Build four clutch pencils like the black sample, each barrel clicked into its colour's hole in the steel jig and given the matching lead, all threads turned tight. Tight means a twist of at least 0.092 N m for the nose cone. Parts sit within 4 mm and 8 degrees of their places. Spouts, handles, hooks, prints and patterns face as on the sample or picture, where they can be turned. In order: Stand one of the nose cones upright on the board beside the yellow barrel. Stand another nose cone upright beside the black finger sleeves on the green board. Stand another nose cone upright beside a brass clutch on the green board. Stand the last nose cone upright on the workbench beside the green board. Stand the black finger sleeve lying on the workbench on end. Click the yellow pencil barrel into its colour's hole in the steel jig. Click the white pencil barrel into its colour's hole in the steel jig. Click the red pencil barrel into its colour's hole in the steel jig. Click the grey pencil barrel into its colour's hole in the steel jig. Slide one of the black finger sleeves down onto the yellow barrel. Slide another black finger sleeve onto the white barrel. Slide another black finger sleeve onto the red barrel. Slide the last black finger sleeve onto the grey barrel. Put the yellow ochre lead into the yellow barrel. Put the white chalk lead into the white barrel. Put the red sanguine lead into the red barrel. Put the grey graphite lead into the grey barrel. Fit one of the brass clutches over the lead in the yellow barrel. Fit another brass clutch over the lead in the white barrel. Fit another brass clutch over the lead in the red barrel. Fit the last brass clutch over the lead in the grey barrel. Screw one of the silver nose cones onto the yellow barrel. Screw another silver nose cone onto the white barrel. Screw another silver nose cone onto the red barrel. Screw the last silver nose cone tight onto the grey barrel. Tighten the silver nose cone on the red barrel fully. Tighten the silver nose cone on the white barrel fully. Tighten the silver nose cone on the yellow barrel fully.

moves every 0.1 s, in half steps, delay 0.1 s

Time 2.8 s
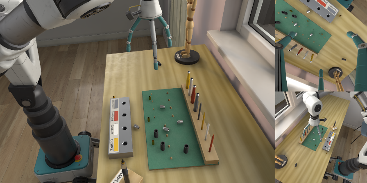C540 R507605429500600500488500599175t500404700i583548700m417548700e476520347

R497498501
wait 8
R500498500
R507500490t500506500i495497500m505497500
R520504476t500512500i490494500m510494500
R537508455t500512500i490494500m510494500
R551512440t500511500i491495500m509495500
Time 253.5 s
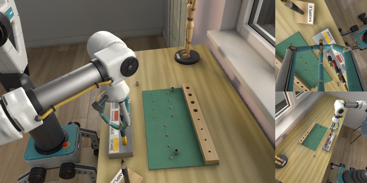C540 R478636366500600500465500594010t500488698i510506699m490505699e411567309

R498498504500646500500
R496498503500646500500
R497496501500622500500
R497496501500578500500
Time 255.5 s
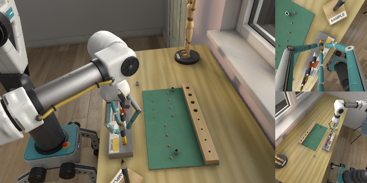C540 R478636367500600500402500481026t500480700i517509699m483510699e411567309

R496498503500342500500
R498496504500342500500
R498498504500342500500
R499498502500342500500
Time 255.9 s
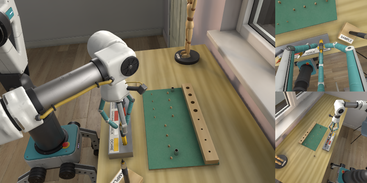C540 R478636367500600500453500412026t500480700i517509699m483510699e411567309

R499498502500344500500
R497496501500344500500
R497498501500344500500e495496497
R497498501500342500500
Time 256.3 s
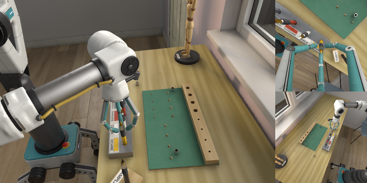C540 R478636367500600500539500408026t500480700i517509699m483510699e411567309

R497496501500342500500t500503499i498499499m503499499
R497496501500342500500t500508497i492496497m509495497
R499496502500344500500t500502499i498499499m503499499
R499498502500344500500t500506498i493496498m507496497
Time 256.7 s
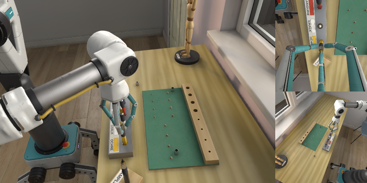C540 R478636366500600500596500473016t500485698i513507697m488507698e411567309

R498498504500370500500t500500502i501500503m497502502
R498498504500416500500i500500502
Rt500499500i500500501m501500500
Rt500508497i489494496m512493496
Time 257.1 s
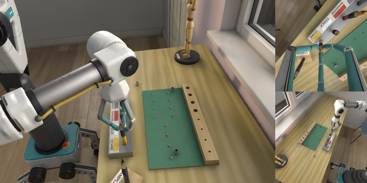C540 R478636367500600500592500538018t500485700i512507699m486508699e411567309

Rt500514495i482490493m520489493
Rt500512497i486492495m515491495
Ri487492495
Ri486492494m515491494
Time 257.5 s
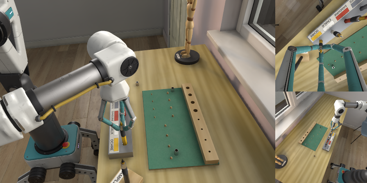C540 R478636367500600500591500541011t500487698i510506698m490506698e411567309

Rt500511496
Rt500512496i485492494
Rm516490494
Rm516490493
R497496501500508500500t500513496i484491493m517489493
R497496501500546500500e496494498
R497498501500590500500
R497498501500624500500
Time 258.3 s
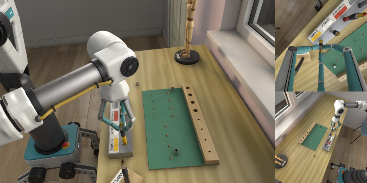C540 R478636367500600500598500521011t500488698i510506698m490506699e411567309

R497498501500640500500
R497498501500646500500
R498498504500648500500
R498498504500648500500e500494500
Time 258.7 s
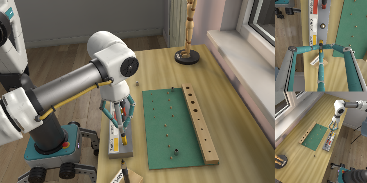C540 R478636366500600500583500444011t500488698i510506698m490506699e411567309

R498498504500648500500
R499498502500648500500
R497498501500648500500
R497498501498646499500
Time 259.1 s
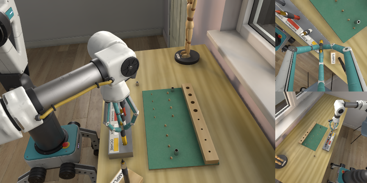C540 R478637367500600500514500401011t500488698i510506698m490506699e411566309

R497498501498646499500
R496498503498646499500
R498498504501648498500
R498498504501648498500
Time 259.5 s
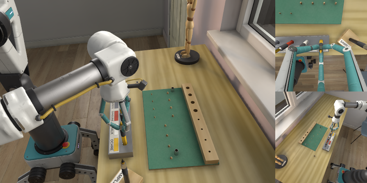C540 R478637367500600500436500423011t500488698i510506698m490506699e411567309

R499498502500648500500e498498499
R497498501500648500500
R499498502500648500500
R497498501500648500500
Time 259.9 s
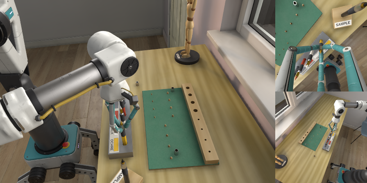C540 R478637367500600500400500496011t500488698i510506698m490506699e411567309

R497498501500648500500
R499498502500648500500
R499498502500648500500e498496499
R499498502500646500500
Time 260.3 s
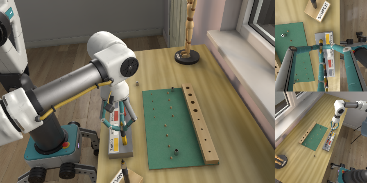C540 R478637367500600500430500571011t500488698i510506698m490506699e411567309

R499498502500646500500
R497498501500648500500
R497498501500648500500
R497498501500648500500
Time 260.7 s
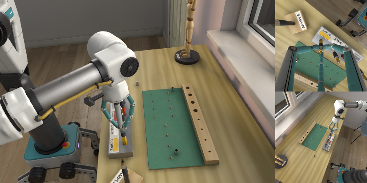C540 R478637367500600500506500600011t500488698i510506698m490506699e411567309

R496498503500640500500
R496498503500600500500
Rt500509496i488494495m513491494
R499496502500514500500t500503499i496498499m505497498
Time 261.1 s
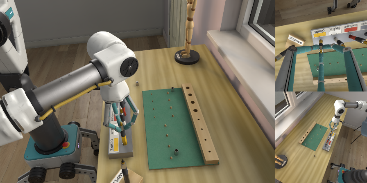C540 R478637367500600500563500578011t500488698i510506698m490506699e411567309

R499496502500486500500t500499500i501500500m499500500
R499496502500442500500t500499500i501501500m499501500e498494499
R496496503500400500500t500498500i502501500m499501500
R497496501500368500500t500498500i502501500m498501500
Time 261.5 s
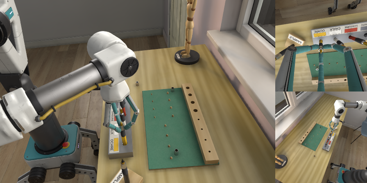C540 R478636367500600500543500591015t500485699i511507699m488507699e411567309

R496498503498352499500t500496500i503501500m497502500
R499498502498348499500t500497500i503502500m497502500
R499498502498346499500i503502500m497502500
R499498502500346500500t500499500i503502500
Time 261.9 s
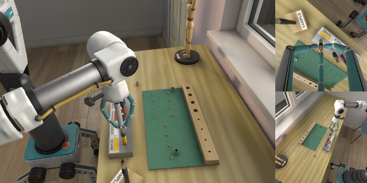C540 R478637367500600500461500592023t500482699i515509699m485509699e411567309

R497496501500346500500t500499501e496496498
R496496503500346500500m499500501
R496496503500346500500
R496498503500346500500
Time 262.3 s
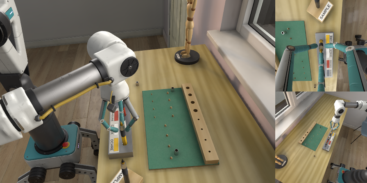C540 R478636367500600500404500529026t500481700i517510699m483510700e411567309

R499498502500346500500i500500501
R499498502500346500500
R499498502500348500500t500502500i499499501m502499500e498496499
R497498501500348500500t500504499i496497498m505497498
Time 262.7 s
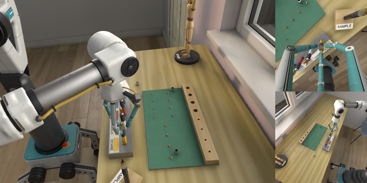C540 R478637367500600500416500445026t500481700i517510700m483509700e411567309

R497496501500346500500t500508497i491494496m511494496
R497496501500346500500t500499500i499500500m500501500
R497498501500354500500t500500501i501501501m499501501
R498498504501394498500t500499501i500500501m501500501
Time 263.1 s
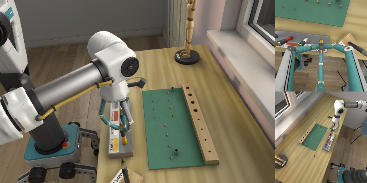C540 R478637366500600500487500401019t500483699i514508699m487508699e411567309

Rt500508498i491494497m510494497
Rt500513495i483490493m517490493
R499496502500494500500t500502501i502501501m498501501
Rt500502500i495498499m505498499
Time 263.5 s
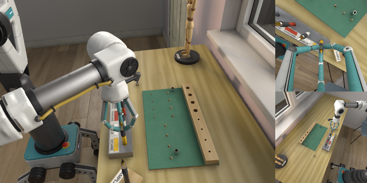C540 R478637367500600500512500401012t500488698i511506698m489506698e411567309

Rt500507498i489493496m513494496
R497498501t500512495i482489493m520489492
Rm519490492
Rm518491492
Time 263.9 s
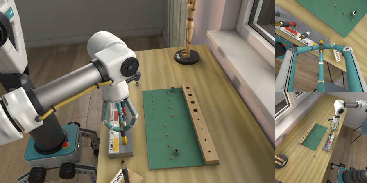C540 R478637367500600500512500401011t500488698i511506699m490505699e411567309

Ri483491493
hold
hold
R497496501500518500500
R499496502500536500500t500512496i482490492m518490492
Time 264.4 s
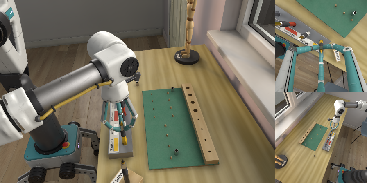C540 R478637367500600500512500401011t500488698i511506699m490506699e411567309

R499498502500552500500
R498498504498556499500
R498496504498558499500
R496496503500558500500
